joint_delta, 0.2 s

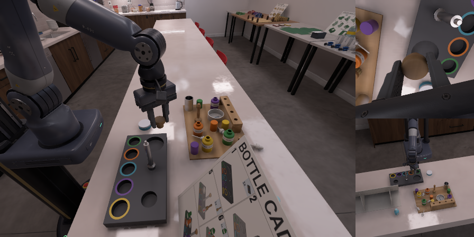R joints 13 27 89 0 64 45, 477 -98 182, 0 0 -100, -85 -53 0, 36. Torso joints 565. Base. Camera 527 -490 508, 2 77 -63, 100 -6 -4

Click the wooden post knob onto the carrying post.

R563470507496525439464 B500500500
